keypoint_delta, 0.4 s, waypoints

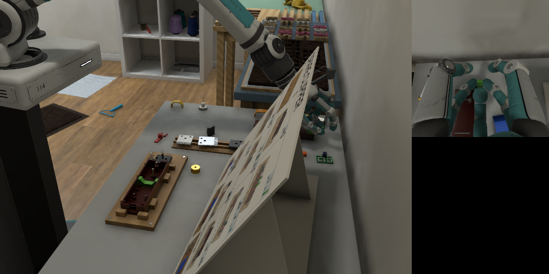R 308 513 949, 61 78 -16, -76 51 -41, 30, tips 0 -36 147, 35 -11 147, 8 10 147, 12 -17 93, -13 -5 148. Base. Camera 1364, 0 50 87, 100 0 0

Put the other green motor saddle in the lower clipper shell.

R415493564496503498503498502t500499501i500500500m497498499r500500500l503503498 B500500500
